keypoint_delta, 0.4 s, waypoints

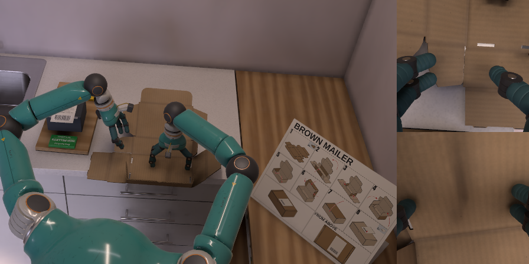R 28 1317 1204, -1 100 0, -99 -1 12, 101, tips 0 -59 145, 12 58 147, -12 59 147. L -141 1260 1260, 34 94 0, -1 0 -100, 56, tips 0 37 146, 12 -36 147, -12 -36 147. Base. Camera 2246, 6 69 72, 100 -9 0

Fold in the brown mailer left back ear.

R500517501497499499506501498t500502501i500503500m500499500 L482549524500501497500501506t500501500i500500500m500500500
